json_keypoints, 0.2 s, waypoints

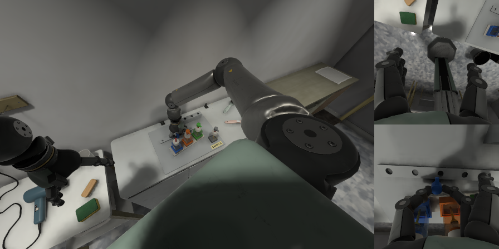R 519 -295 46, -1 -2 -100, -6 -100 2, 16, tips 0 -17 144, 23 86 141, 0 16 146, -23 89 140. L 392 124 381, 0 0 -100, 0 -100 0, 126, tips 0 76 145, 23 -74 147, 0 -74 147, -23 -74 147. Base. Head -39 53. Camera 114 -47 799, 46 -38 -80, -63 -78 0
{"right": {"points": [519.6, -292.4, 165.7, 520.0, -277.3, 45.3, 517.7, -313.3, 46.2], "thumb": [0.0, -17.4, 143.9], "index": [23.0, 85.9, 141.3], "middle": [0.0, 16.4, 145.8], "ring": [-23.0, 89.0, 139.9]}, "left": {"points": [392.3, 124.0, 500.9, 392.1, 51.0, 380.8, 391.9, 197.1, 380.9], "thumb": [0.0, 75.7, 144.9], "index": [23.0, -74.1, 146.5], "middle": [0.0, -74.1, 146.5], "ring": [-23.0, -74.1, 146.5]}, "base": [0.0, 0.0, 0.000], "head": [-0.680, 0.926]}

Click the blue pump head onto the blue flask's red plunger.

{"right": {"points": [519.5, -293.0, 211.7, 519.4, -285.2, 91.4, 517.7, -306.6, 92.0], "thumb": [0.0, 9.4, 129.6], "index": [23.0, 80.9, 143.7], "middle": [0.0, -22.5, 121.1], "ring": [-23.0, 85.2, 141.7]}, "left": {"points": [392.3, 124.1, 500.9, 392.0, 51.0, 380.9, 391.8, 197.1, 380.9]}, "base": [-0.1, -0.2, 0.000]}
